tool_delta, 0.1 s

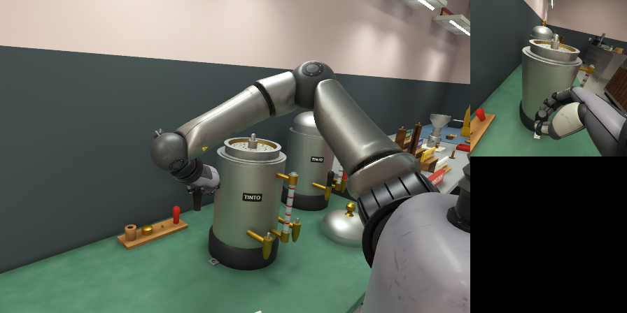R -66 290 664, -25 80 55, 91 0 42, 18, tips 12 22 105, 21 52 106, 5 53 105, -9 36 47. Base. Camera 525, 2 29 96, 100 -7 0

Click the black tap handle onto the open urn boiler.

R499501496500500500485t502510498i499494498m500497499r500500500 B468537449
